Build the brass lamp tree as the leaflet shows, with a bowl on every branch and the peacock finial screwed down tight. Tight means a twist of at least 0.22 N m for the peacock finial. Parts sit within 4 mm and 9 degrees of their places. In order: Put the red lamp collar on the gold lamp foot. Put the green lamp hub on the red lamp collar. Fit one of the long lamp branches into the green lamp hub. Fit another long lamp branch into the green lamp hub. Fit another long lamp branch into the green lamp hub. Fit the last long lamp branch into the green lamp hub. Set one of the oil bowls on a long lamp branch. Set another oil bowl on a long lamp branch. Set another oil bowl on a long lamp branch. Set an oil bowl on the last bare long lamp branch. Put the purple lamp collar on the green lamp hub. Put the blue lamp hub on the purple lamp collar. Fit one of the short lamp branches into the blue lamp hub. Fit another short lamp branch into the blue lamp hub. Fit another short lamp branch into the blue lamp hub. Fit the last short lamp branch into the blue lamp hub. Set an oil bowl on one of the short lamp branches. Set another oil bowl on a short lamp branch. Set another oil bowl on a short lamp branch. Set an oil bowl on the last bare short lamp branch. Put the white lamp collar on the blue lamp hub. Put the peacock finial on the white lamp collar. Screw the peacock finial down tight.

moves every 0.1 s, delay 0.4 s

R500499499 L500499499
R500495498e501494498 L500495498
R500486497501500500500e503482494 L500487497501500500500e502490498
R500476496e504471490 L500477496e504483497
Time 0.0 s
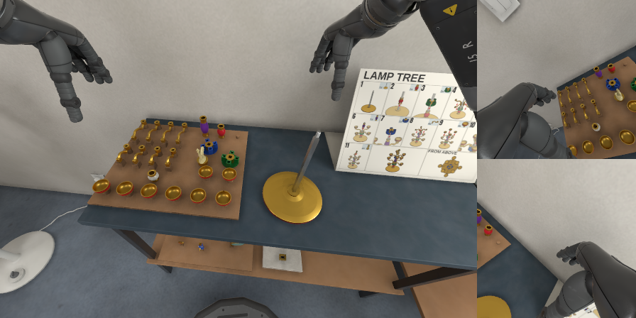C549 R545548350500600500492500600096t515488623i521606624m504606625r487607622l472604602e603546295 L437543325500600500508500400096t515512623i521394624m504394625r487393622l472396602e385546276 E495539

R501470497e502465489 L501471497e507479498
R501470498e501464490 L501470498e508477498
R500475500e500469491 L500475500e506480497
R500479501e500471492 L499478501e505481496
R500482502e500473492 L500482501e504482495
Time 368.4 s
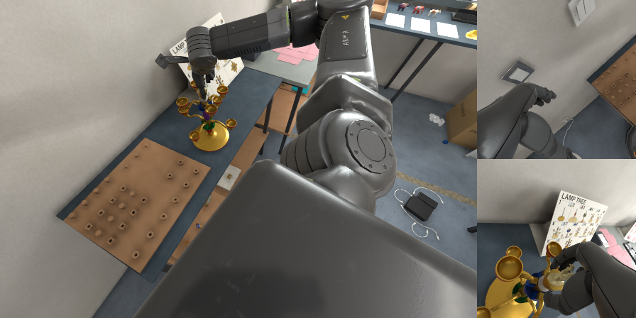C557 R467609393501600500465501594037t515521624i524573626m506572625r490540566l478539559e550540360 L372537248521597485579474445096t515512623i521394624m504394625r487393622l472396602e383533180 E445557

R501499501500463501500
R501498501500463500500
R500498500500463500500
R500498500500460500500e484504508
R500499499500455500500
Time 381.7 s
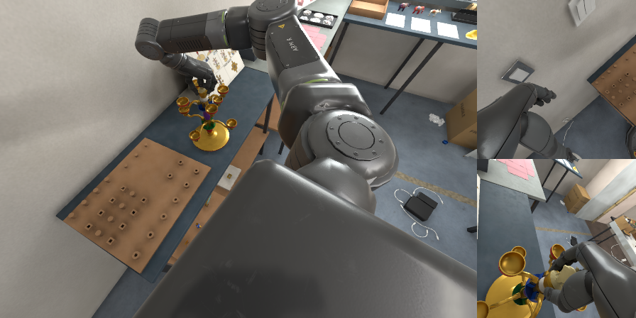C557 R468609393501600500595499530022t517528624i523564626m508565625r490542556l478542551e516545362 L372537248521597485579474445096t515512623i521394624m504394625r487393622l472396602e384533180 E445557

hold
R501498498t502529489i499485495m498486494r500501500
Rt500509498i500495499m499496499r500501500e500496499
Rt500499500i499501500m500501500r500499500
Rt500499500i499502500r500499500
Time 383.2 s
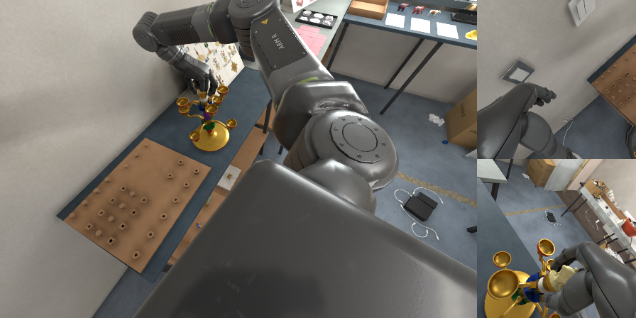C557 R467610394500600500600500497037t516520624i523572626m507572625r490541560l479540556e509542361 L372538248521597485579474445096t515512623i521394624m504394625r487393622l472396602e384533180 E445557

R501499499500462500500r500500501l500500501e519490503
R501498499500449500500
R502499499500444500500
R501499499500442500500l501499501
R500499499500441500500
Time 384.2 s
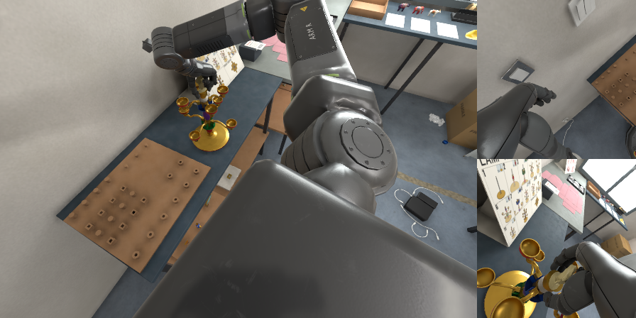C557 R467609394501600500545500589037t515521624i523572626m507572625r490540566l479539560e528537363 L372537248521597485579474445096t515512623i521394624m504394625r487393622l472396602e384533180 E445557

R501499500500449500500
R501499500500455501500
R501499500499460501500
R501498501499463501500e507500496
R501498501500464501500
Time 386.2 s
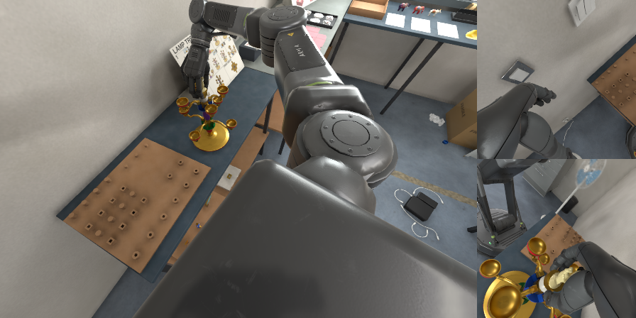C557 R467610394498600499474499404029t515524624i524568625m507569625r490540566l479539560e523551363 L372538248521597485579474445096t515512623i521394624m504394625r487393622l472396602e384533180 E445557

Rt502524493i499488497m499491496r500500498l500500498
Rt502528490i498486496m499488494r500500497l501500497
R501498499t502528490i498487496m499487494r500500497
Rt502529490i498486496m500486494r500500497l501501497
Rr500500497
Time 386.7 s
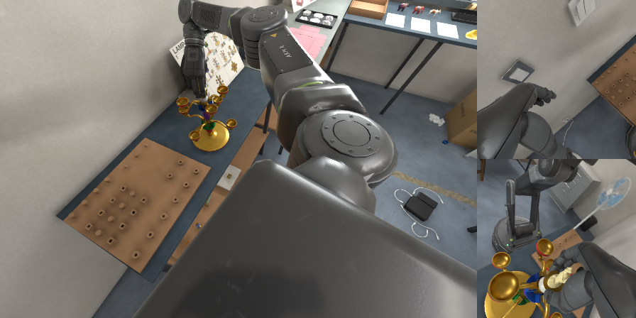C557 R467609394500600499493499400025t516525625i524566625m507566626r490540566l479539560e514551362 L372537248521597485579474445096t515512623i521394624m504394625r487393622l472396602e384533180 E445557

Rt502529489r500500497l500500498
Ri498486495r500500497l500500498
Rt503530488i498485495m499485493l500500498
Rt503531488r500501497l500501498
Rm499484493l500501498
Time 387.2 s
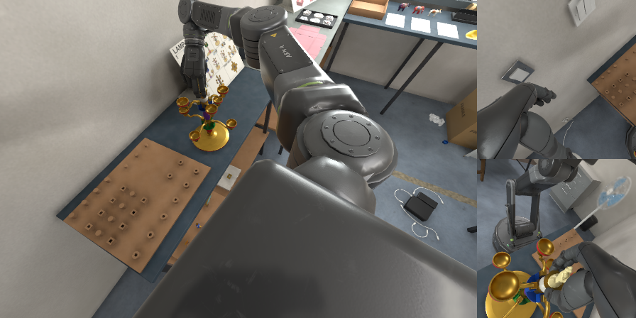C557 R467610394500600499493499400022t516527624i524565625m507565625r490540561l479540555e514551362 L372537248521597485579474445096t515512623i521394624m504394625r487393622l472396602e384533180 E445557

Rt503532487i497484495
Rt503533486i497484494m499484492r499501499l500501499
Rt503534486i497483494m499483492
R501498499500508500500t503535485r500501499
R501498499500526500500i497482493m500482491r500502499
R501498499501543501500t505537483i497481493m500481491e552496504
R501498499501554501500t505539481i497480492m499480490
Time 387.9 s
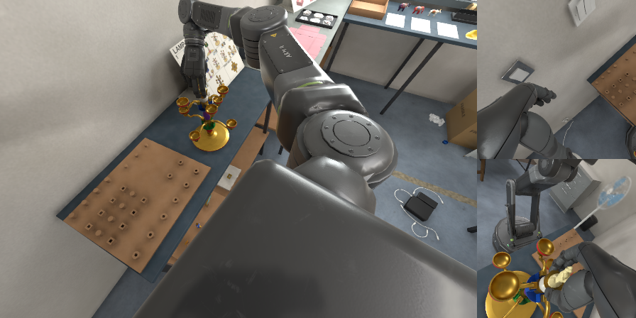C557 R467610394500600499493499400022t516528624i524564625m506565625r490541557l478541551e514551362 L372537248521597485579474445096t515512623i521394624m504394625r487393622l472396602e384533180 E445557

R502498499501558501500t505539482
R501498499500559501500
R501498499501557501500e558493489
R501498499501553500500
R501498499501548500500
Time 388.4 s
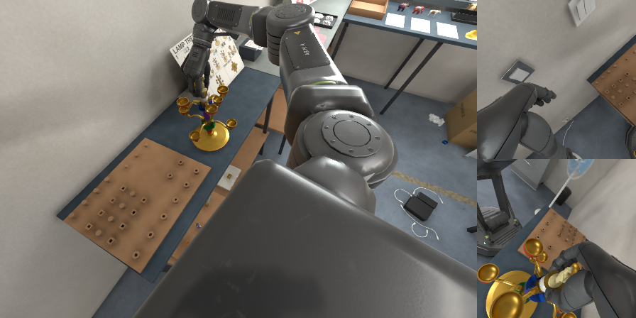C557 R468610394500600500447500415022t515528624i524564625m507566625r490543556l478542551e530550363 L372537248521597485579474445096t515512623i521394624m504394625r487393622l472396602e384533180 E445557

R501498499501544500500
R501498499501541500500
R501498499501540500500
R501498499501539500500
R501498499501539500500t506538482
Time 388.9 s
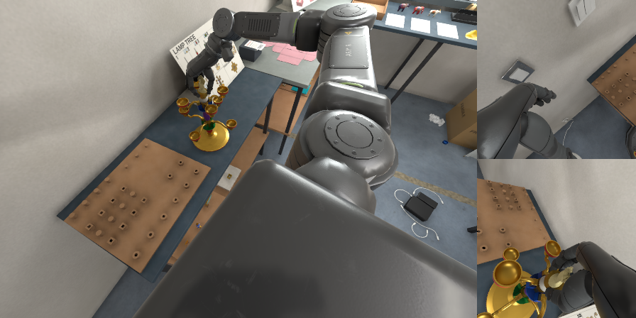C557 R467610394501600500400501491021t515528624i525564625m506566625r490543556l478542551e555548358 L372538248521597485579474445096t515512623i521394624m504394625r487393622l472396602e383533180 E445557

R501498499500539500500
R501498500500543500500
R501498499500547499500e478497510
R501498499501552499500
R501498499500556499500e457494514 Le500500501
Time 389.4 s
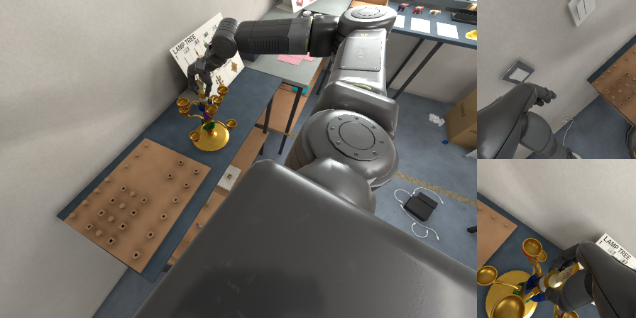C557 R467610394500600500417500555021t515528624i525564625m506566625r490543556l478542551e562548356 L372538248521597485579474445096t515512623i521394624m504394625r487393622l472396602e383533180 E445557

R501498500500559500500
R501498500500560499500
R501498500500559499500e446499508
R501498500500559499500
R502497500500559500500
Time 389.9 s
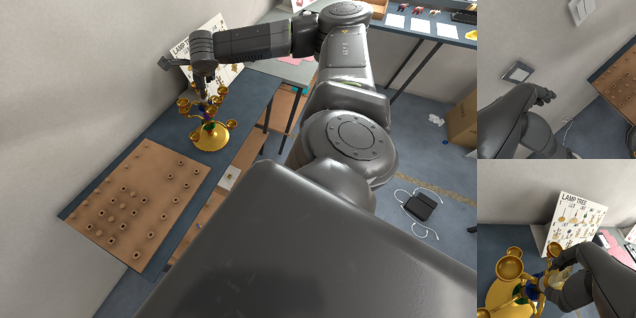C557 R467610394499600500483500599021t517528624i525564625m506565625r490543556l478542551e550547360 L372538248521597485579474445096t515512623i521394624m504394625r487393622l472396602e384533180 E445557

R502498499499559500500e455503498
R502498499499557500500e458495496
R502498499499552500500e461487494 Le500500500
R502498499499541500500e470488494
R502497499500523501500
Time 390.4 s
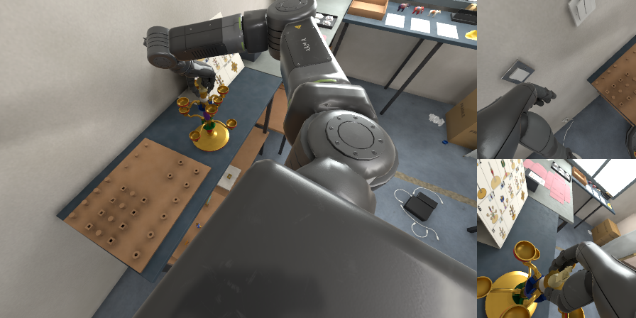C557 R467610394500600501574499567021t517528624i525564625m506565625r490543556l478542551e525547363 L372538248521597485579474445096t515512623i521394624m504394625r487393622l472396602e384533180 E445557

hold
hold
hold
Rt503532487i496483494m500485493
Rt501513497i498494498m500494498
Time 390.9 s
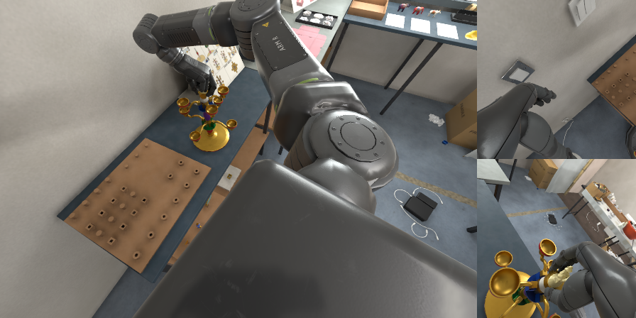C557 R468611394501600500600499497021t517528624i525564625m506565625r490543556l478542551e510544361 L372538248521597485579474445096t515512623i521394624m504394625r487393622l472396602e384533179 E445557

Rt500499500i501500500m499500500e496495498
Ri501501500m499501500
Rt500500499i501502500m500502500
R500499499t500500499i500503500m500503500
Rt500497499i500505500m500505500r500499501l500500501
Rt499496500i499505500m500505500r500498504l500499504
Ri499504500r500499503l500499503
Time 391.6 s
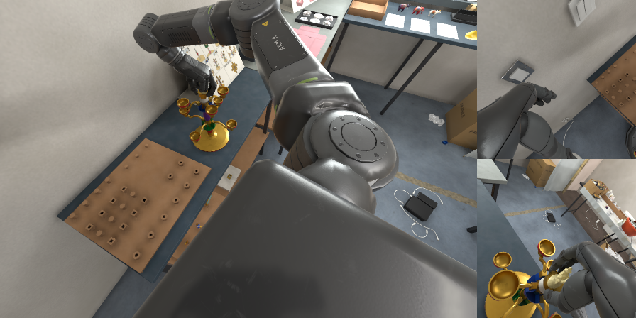C557 R468610394501600500600499497026t516524625i525565625m505566625r490543556l478542551e509543361 L372538248521597485579474445096t515512623i521394624m504394625r487393622l472396602e384533179 E445557

Rt499499500m501502500r500499506l501498505
Rt499501500l500500503
Rr500500504l500500503e497496499
R501499499500498500500r500500502
R500498499500482500500r500500502
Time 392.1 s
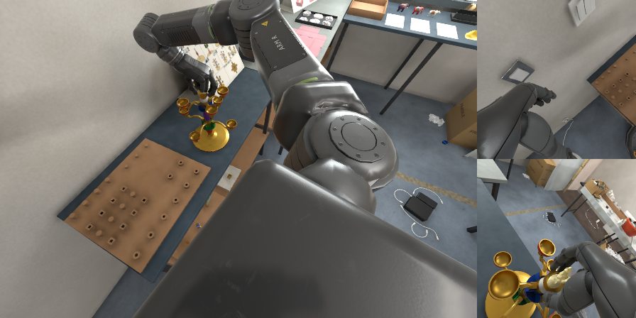C557 R467610394500600500600500497036t516520624i524571625m506572625r490541559l478541554e509543361 L372538248521597485579474445096t515512623i521394624m504394625r487393622l472396602e384533179 E445557

R501498499500462500500l501500501e519489503
R501498499500447500500r500499501
R502499498500441500500r500499501
R501499498500440500500l500499501
R501499499500439500500
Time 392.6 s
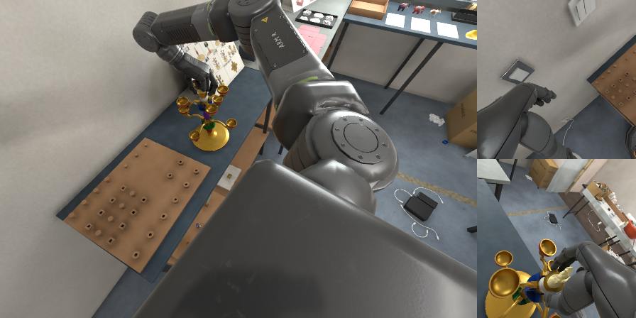C557 R467610394500600500600500505036t515521624i524572625m507573625r490541565l478540558e510541361 L372537248521597485579474445096t515512623i521394624m504394625r487393622l472396602e384532180 E445557

R500499499500438500500
R501499499500439500500e558504494
R501499499500439500500
R501499499500440501500
R501499499500445501500
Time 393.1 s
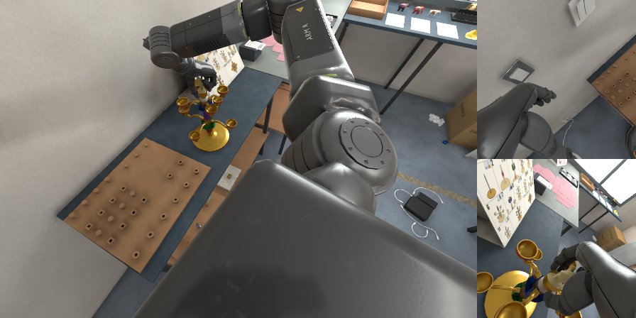C557 R467610394500600500552500585036t515521624i524572625m507573625r490540566l478539559e529538363 L372537248521597485579474445096t515512623i521394624m504394625r487393622l472396602e384533180 E445557

R501498500500451501500
R501498500500456501500
R501499500500460501500
R500499501500463501500
R500499501500464501500
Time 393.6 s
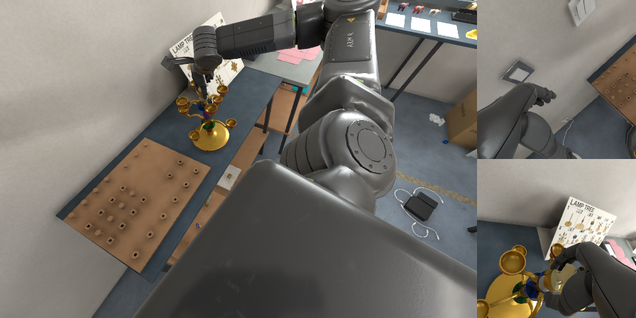C557 R467609393501600500454500589036t515521624i524572625m507573625r490540566l478539559e555542359 L372537248521597485579474445096t515512623i521394624m504394625r487393622l472396602e383532180 E445557

R500498500500463500500
R501498499500462500500
R500498499500461500500e483505507 Le500500499
R500498499500457500500e476510509 Le500500499
R500499499500450500500
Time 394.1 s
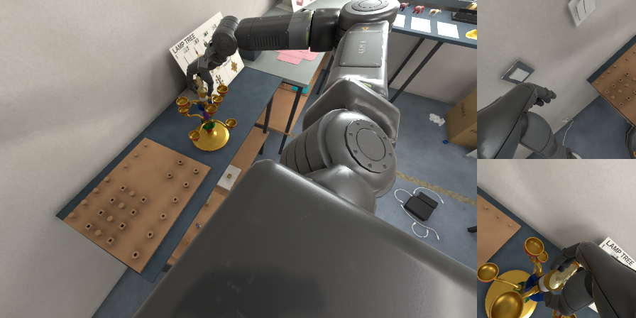C557 R467609394500600500408500539036t515521624i524572625m507573625r490540566l478539559e561545356 L372537248521597485579474445096t515512623i521394624m504394625r487393622l472396602e383532180 E445557

R500499499500445500500t500504500i500496500m500495500
R499498499500445500500
R499498498500455500500t500504500i500496500m500495500
R500498498500475500500t500503500i500496500m500499500
Rt500503500i500496500m500501500
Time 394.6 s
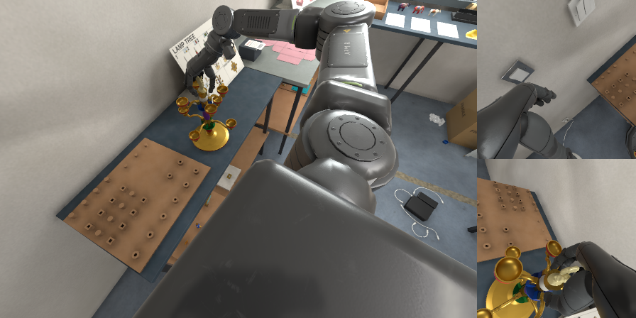C557 R468609394500600500405500469036t515521624i524572625m507573625r490540566l478539559e551547360 L372537248521597485579474445096t515512623i521394624m504394625r487393622l472396602e383532180 E445557

R502498499500499499500t500499500i500496500
R501499499500509499500t501512497i499494498m499493498r500500499l501500499
R501499499500527499500t503528491i498487496m499485495r500500497l501500497
R501499499501544500500t504534486i497484494m499483493
R501499499501552500500t505534486i497483494m500484493r500500497l501500497e552494489
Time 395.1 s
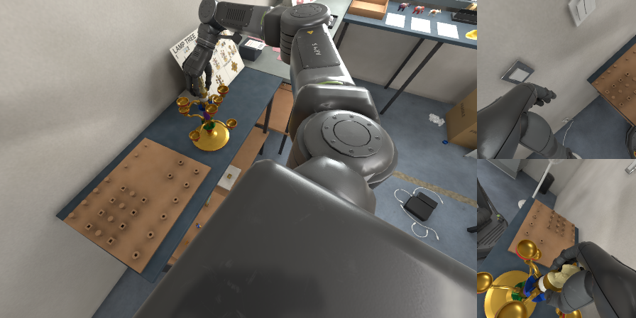C557 R468609394499600500438499421027t515525624i524567625m507568625r490540566l478539559e534550363 L372537248521597485579474445096t515512623i521394624m504394625r487393622l472396602e384532180 E445557

R501499498500553501500t505537483i497480493m500482492r500500497
R500499498500548501500r500500497l500500498
R500499498500544501500r500500497l500500498
R500499498501541500500r500500497l500500498
R500499498500540500500
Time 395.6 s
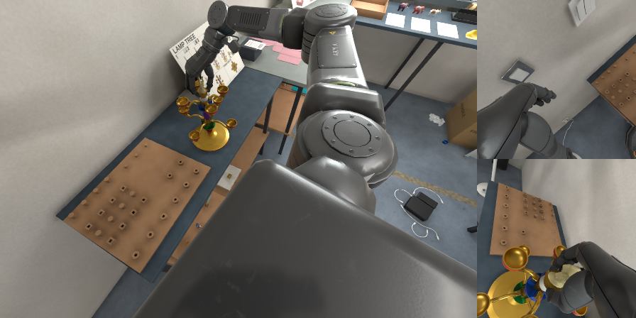C557 R467610394501600500409501460022t514529624i523566625m506566625r490540563l479539556e548549361 L372537248521597485579474445096t515512623i521394624m504394625r487393622l472396602e384532180 E445557

R500499498500539500500t506536483r500501498l500501498
R500499499500539500500
R500499499500540499500
R500498499500534500500r499501499l500501499
R499498500500521500500
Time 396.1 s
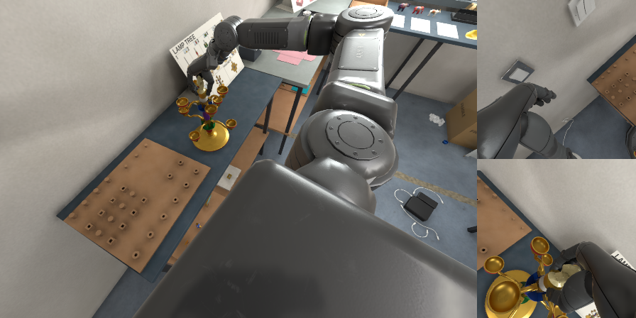C557 R467610394500600500406500533022t514529624i524566625m507566625r490539559l479539553e561548356 L372538248521597485579474445096t515512623i521394624m504394625r487393622l472396602e383533180 E445557

R500498500t505534485i498481493m498482492r500501499l500501499
R500498500500501500500t504527490i498485495m499486494r500501499l500501499
Rt505531487i497484494m499485493r500502499
Rt506535484i497482493m500483492
R500498500500502500500t506537483i497481493m499482492
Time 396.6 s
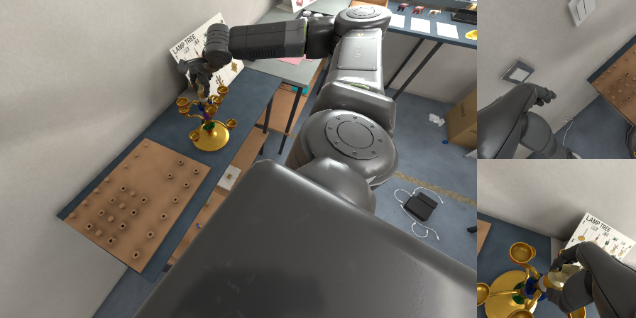C557 R467610394499600500438499578022t514529624i524566625m507566625r490541557l478541551e559548357 L372538248521597485579474445096t515512623i521394624m504394625r487393622l472396602e383533180 E445557

R500499499500519499500e488495505 Le500500501
R500499499499539499500t505533486i497483494m499484493
R499498499500552500500t505532486
R499498500500552500500t504529489i497485495m500486494
R500498500501536500500t505529488
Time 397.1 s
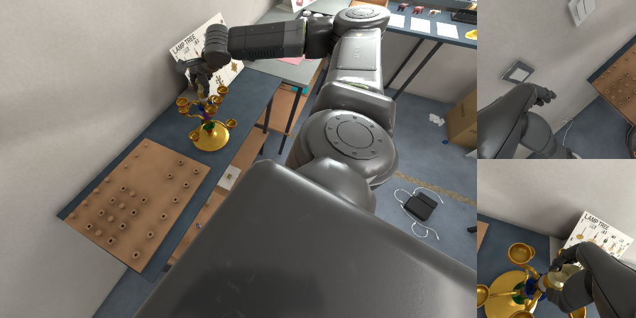C557 R467610394499600500439499579022t515529624i525565625m506565625r490543556l478542550e559548357 L372538248521597485579474445096t515512623i521394624m504394625r487393622l472396602e383533180 E445557

Rt506533486i497483494m499484493
R501498500500504500500t507537483i497481493m499482492
Rt508537483
hold
R501498500499505500500
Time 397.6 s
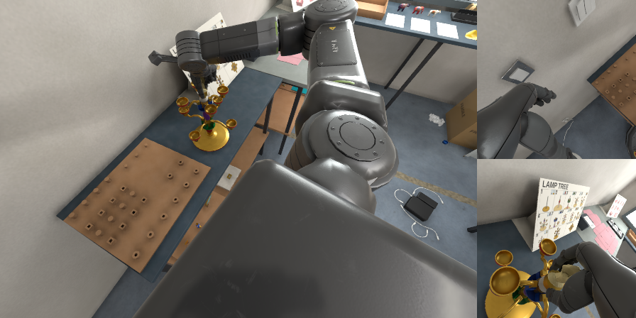C557 R467610394500600501505499600022t513528624i524565625m506565625r490543556l478542550e545547362 L372538248521597485579474445096t515512623i521394624m504394625r487393622l472396602e384533180 E445557

R501498500499514500500
R501498500500522500500e480497504
R501498500500525500500
R501498500500521500500
R501498499499512500500
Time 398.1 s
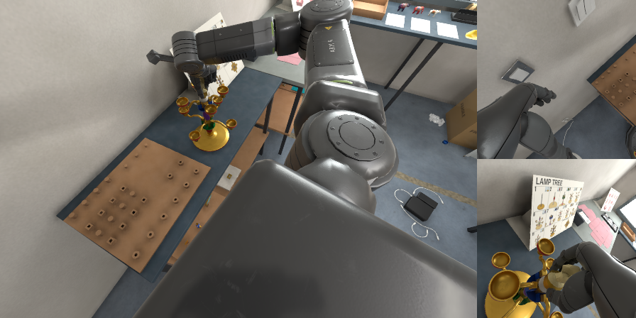C557 R467610394500600501510499600022t513528624i523565625m506565625r490543556l478542550e543547362 L372537248521597485579474445096t515512623i521394624m504394625r487393622l472396602e384533180 E445557

hold
hold
R502498499500501500500
hold
hold
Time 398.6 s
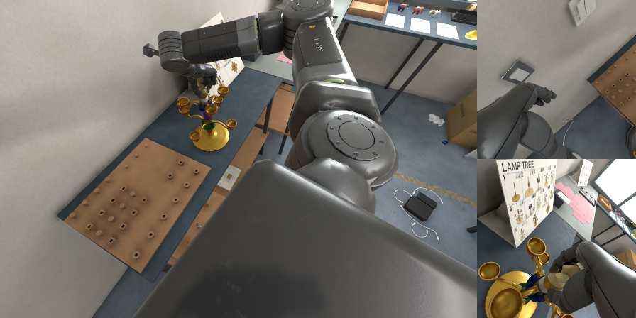C557 R467610394500600501541499591022t512528623i523565625m506565625r490543556l478542550e535547363 L372538248521597485579474445096t515512623i521394624m504394625r487393622l472396602e384533180 E445557

R501498499499508500500t510537483m500482491
R501498500499516500500
R501498499500521500500
R501498499500520500500
R501498499500513500500
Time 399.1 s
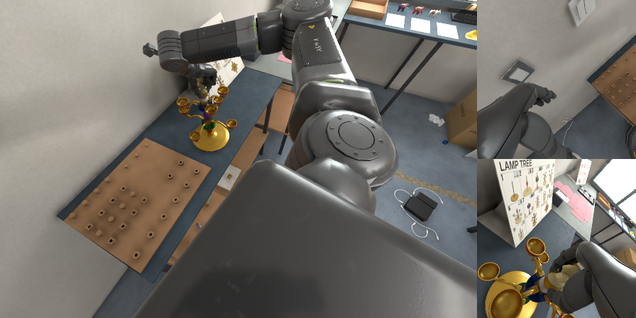C557 R467610394500600501541499591022t512528623i523565625m506565625r490543556l478542550e535547363 L372538248521597485579474445096t515512623i521394624m504394625r487393622l472396602e384533180 E445557

Rt512537483m498481491
R502498499500502500500
hold
hold
Rt507520494i498491497m499490496
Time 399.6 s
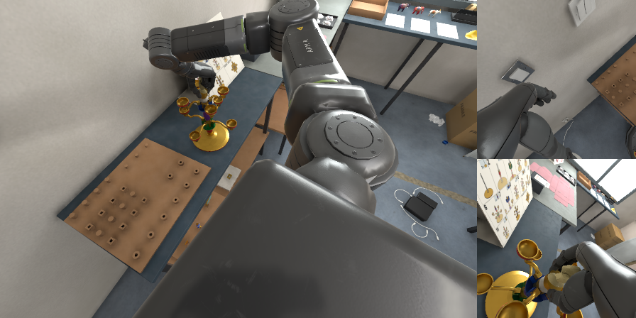C557 R467610394500600500564499577022t511528623i524565625m507566625r490543556l478542550e528548363 L372538248521597485579474445096t515512623i521394624m504394625r487393622l472396602e384533180 E445557

Rt499500500i500499500m500499500
Rt500499500i500501500m500501500
Rt500499500i500502500m500502500
Rt501499500i500502500m500502500
Ri500503500m500503500
Rt502495500i500505500m500504500r500499504l500498503
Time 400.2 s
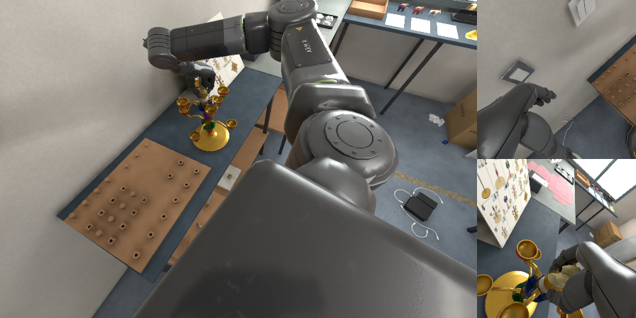C557 R467610394500600501565499576024t511527624i524565625m506566625r490543556l478542550e528548363 L372538248521597485579474445096t515512623i521394624m504394625r487393622l472396602e384533180 E445557

Rt503495500l500499503
R500499499t503497500m500502500r500498507l501498506
Rt502500500l501499503
Rr500500503
Rr500500502l500500502
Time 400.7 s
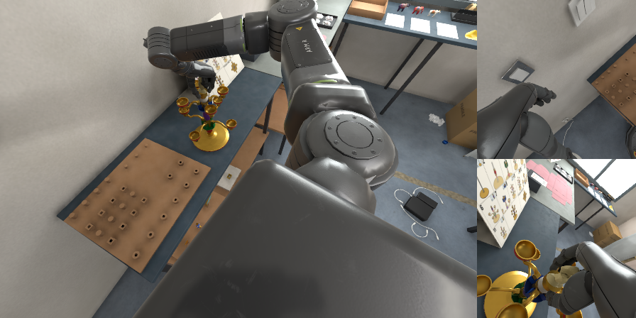C557 R467610394501600500565499576032t512523624i524570625m506570625r490542557l478541551e527548363 L372538248521597485579474445096t515512623i521394624m504394625r487393622l472396602e384533180 E445557

Rr500500502
Rr500500502
Rl500500502
Rr500500501
hold
Rl501500501
hold
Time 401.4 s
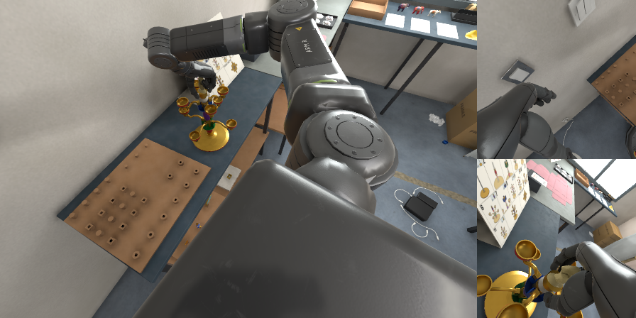C557 R467610394501600500565499576036t515521624i524572625m506572625r490541566l478539559e527548363 L372538248521597485579474445096t515512623i521394624m504394625r487393622l472396602e384533180 E445557

Rt500497500i500504500m500504500
Rt500494500i500507500m500507500
hold
hold
hold
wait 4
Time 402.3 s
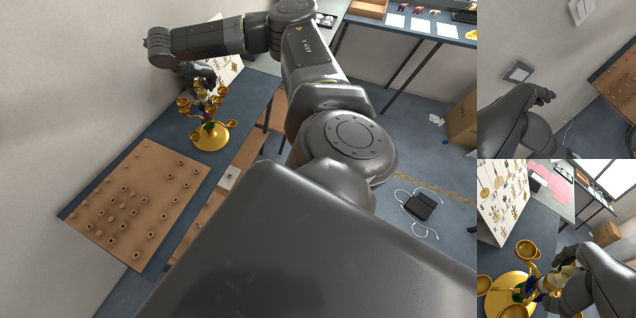C557 R467610394501600500565499576049t515515624i524579625m506579625r490541566l479539560e527548363 L372538248521597485579474445096t515512623i521394624m504394625r487393622l472396602e384533180 E445557

hold
R500497499
R500491499
R500483499e501491500 Le500500501
R501472499e501488500
R500464497e503485499
R496459490500497500500
R492461481500492500500t500497500i500503500m500503500
R486467472500480500500t500492500i500508500m500508500e504483498
R483477466500468500500t500487500i500513500m500513500
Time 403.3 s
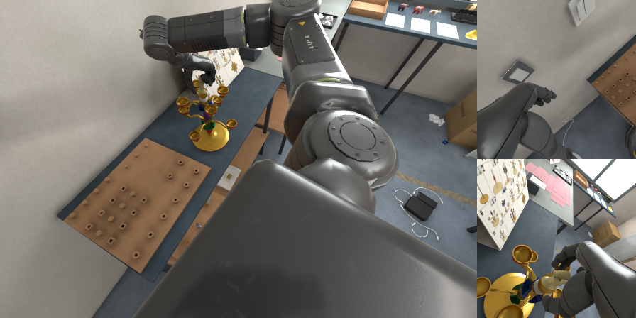C557 R467603394500600500565499576049t515515624i524579625m506579625r490541566l479539560e528545363 L372538248521597485579474445096t515512623i521394624m504394625r487393622l472396602e384533180 E445557

R483485464500460500500t500488500i500512500m500512500
R483489466500459500500
R485493469499464500500
R486496471499471500500
R489497476500479500500
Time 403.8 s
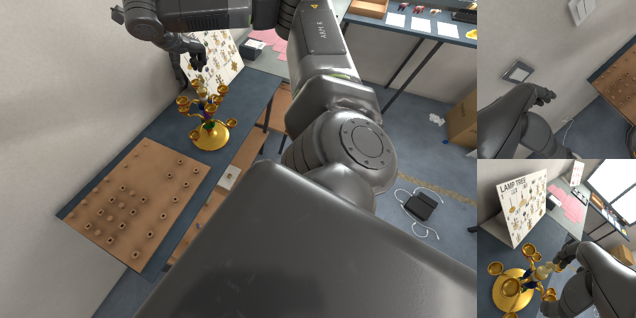C557 R461586382500600501538499592070t514505624i524590625m506590625r490541566l479539560e530536363 L372537248521597485579474445096t515512623i521394624m504394625r487393622l472396602e384532180 E445557

R491499482500486500500
R496499490
R499499495
hold
hold
